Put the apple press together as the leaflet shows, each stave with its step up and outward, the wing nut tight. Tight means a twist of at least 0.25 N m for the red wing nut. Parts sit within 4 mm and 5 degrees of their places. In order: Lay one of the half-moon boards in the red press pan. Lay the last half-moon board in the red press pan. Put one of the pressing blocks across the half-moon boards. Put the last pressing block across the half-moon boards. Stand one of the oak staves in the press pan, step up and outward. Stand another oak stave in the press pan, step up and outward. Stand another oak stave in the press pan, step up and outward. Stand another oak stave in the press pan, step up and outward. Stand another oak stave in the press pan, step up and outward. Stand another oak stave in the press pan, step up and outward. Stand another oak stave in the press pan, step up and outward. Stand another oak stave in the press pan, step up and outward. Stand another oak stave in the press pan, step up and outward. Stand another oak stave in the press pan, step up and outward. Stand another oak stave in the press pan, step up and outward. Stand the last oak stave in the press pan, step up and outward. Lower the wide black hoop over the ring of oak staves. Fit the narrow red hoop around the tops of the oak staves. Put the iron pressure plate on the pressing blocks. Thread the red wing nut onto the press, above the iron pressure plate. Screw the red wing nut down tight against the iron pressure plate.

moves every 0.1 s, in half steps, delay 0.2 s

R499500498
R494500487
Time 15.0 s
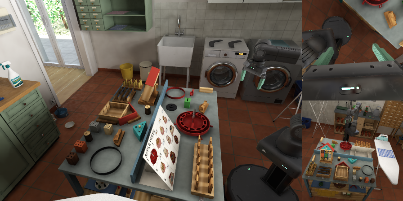C536 R648646483500600500454500589110e715575420

R484498472
R469498446
R455500420
R444500403
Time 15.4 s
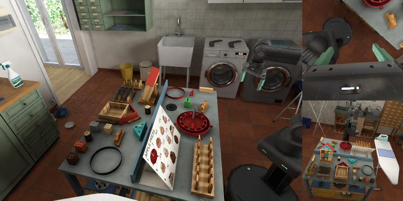C536 R644646476500600500455500589110e716575420

R440500398
R439500396
R439498396
R439498396
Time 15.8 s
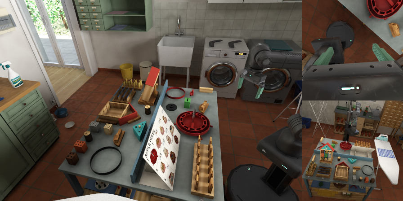C536 R632646455500600501455500589110e717575423

R439500396
R439500396
R439500396
R439500396
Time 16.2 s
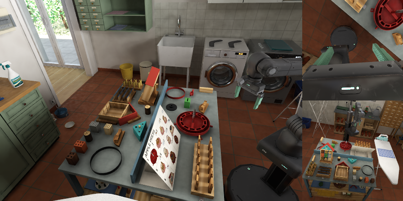C536 R618646432500600501455499589110e709575425

R439500396
R439500396
R439500396
R439500396
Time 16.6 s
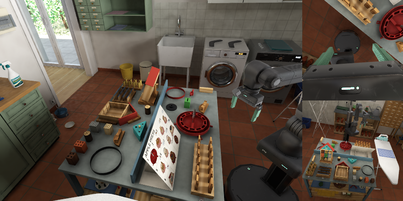C536 R605646409500600501454500589110e695575421

R440498398
R441498400
R441500400
R453500416
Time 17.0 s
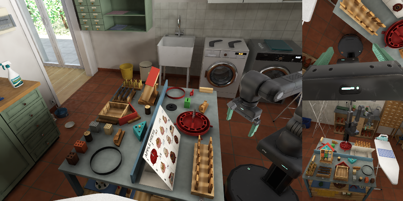C536 R589645383500600501455500589110e680579411

R469500444
R484498472
hold
hold
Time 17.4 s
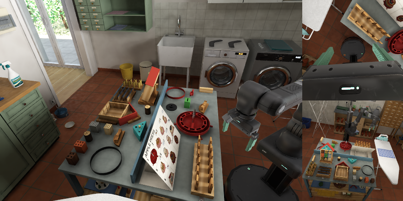C536 R583646373500600500454500589110e670583404

hold
hold
hold
R503498501
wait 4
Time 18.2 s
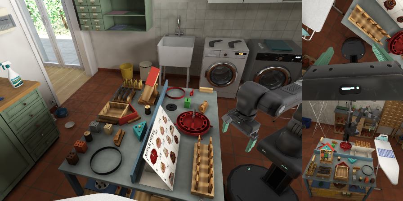C536 R583646372500600500454500589110e670583404

B498498501
B495495502
B491492503
B488489505
B485486506
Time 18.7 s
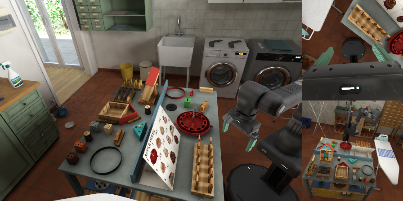C536 R584646374500600500454500589110e671583406

B481483507
B478480509
B475477510
B473474511
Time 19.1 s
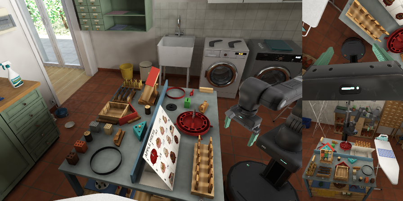C536 R590646382500600500452500588110e676583416

B470471513
B467468514
B464466514
B462464515
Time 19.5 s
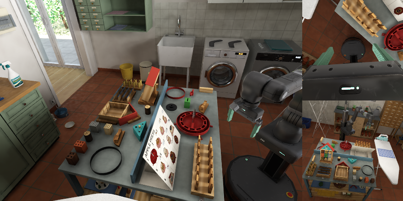C536 R598646394500600500449500586110e682583431

B460462516
B457460517
B455458518
B454456519
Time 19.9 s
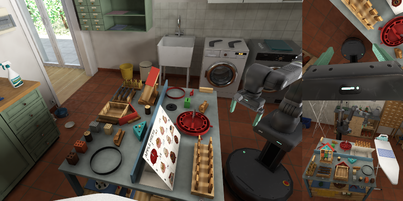C536 R607646411500600500444500583110e690583453

B453455520
B451453520
B450452520
B449451521
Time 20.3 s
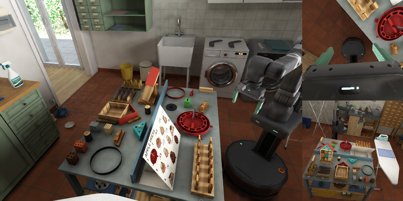C536 R618646432500600500439500580110e699583479

B448451522
B447450522
B447449521
B447449521
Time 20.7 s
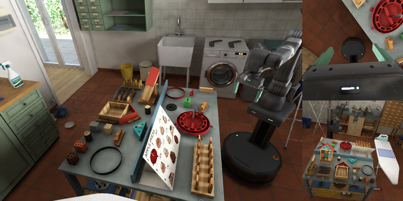C536 R629646456500600500434500575110e706583508

B448450522
B448450522
B448450521
B448451521
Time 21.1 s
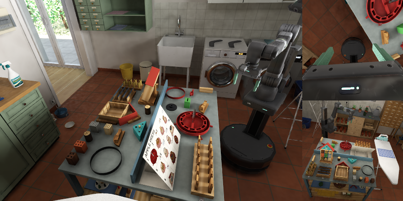C536 R638646481500600500429500571110e711583537

B449452521
B451453520
B452454519
B453455519
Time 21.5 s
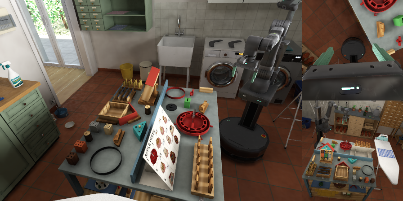C536 R645645508500600500424500566110e714583566

B455457519
B457459518
B459461516
B461464515
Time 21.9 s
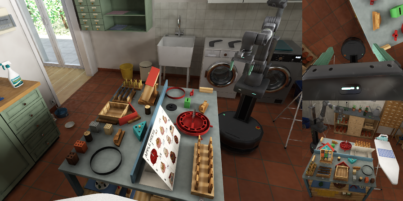C536 R649645528500600500421500562110e715583592

B464466515
B466468514
B469470513
B472473512
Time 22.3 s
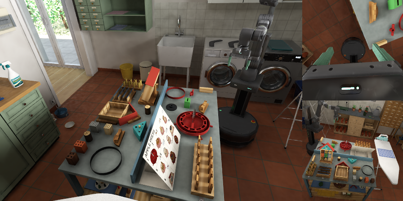C536 R652646546500600500418500558110e715583614

B474476510
B477479509
B480482508
B484485507
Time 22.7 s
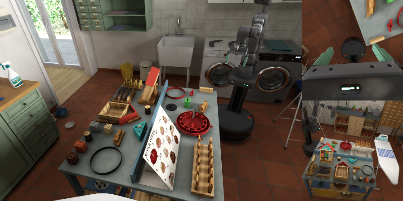C536 R654645559500600500417500555110e714583628

B487488505
B490491504
B494494503
B497497501
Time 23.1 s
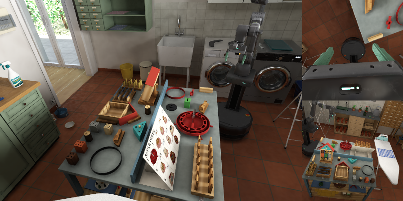C536 R655645565500600500416500554110e714583636

B500498500
B501497500
B501493501
B502489501
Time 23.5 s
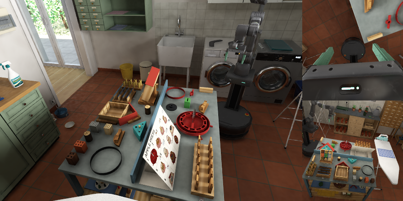C536 R654646566500600500416500553110e713583637

B502486501
B503483502
B504480502
B504477502
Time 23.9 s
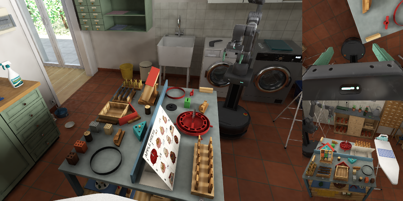C536 R649646568500600500415500553110e708583639

B504473503
B505470504
B506467504
B507465503
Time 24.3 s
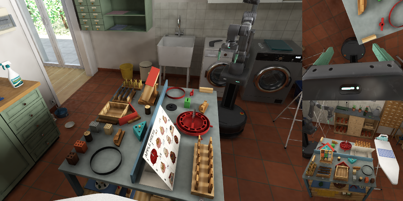C536 R639645572500600500415500552110e697583644

B507462504
B507459504
B508456504
B509453505
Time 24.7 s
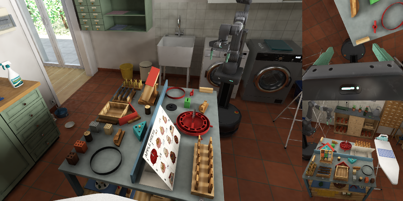C536 R625646577500600500414500551110e682583650

B509451506
B509449505
B510446505
B510443506
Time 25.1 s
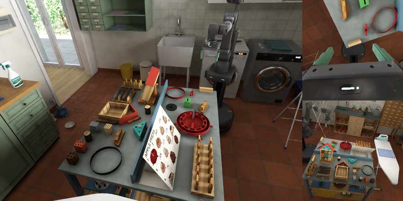C536 R606646583500600500413500550110e662583657

B510442506
B511440506
B512438507
B512436507
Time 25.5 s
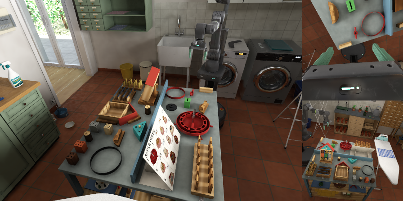C536 R583645591500600500412500548110e638583665

B512435507
B512433507
B512432507
B512431507
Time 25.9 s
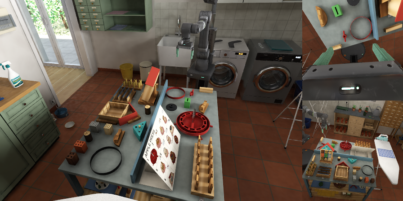C536 R558646598500600500411500546110e611583674

B513430507
B513429507
B513428508
B513427508
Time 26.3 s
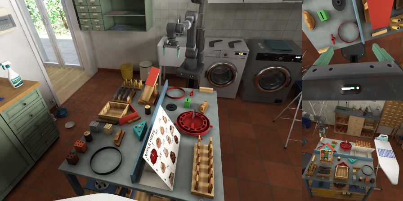C536 R530646606500600500410500544110e581583683

B514427507
B514427507
B513427508
B513426508
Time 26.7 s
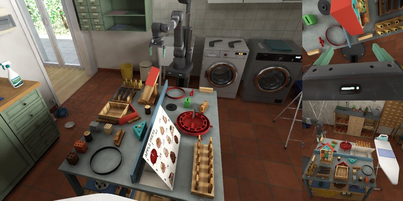C536 R501646613500600500409500542110e550583691

B513426508
B513427508
B513428507
B514428507
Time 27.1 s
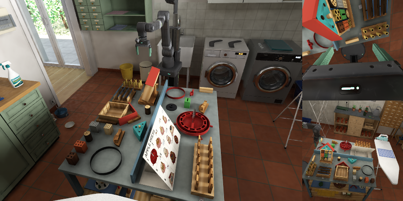C536 R472646620500600500408500540110e519583699

B513429507
B513430508
B513431507
B512432507
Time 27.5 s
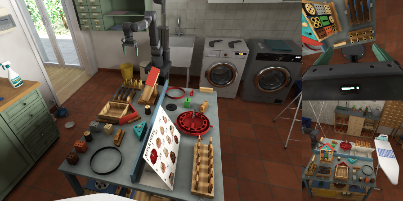C536 R440645626500600500407500538110e489583706

B512433507
B512435507
B512437507
B511438506
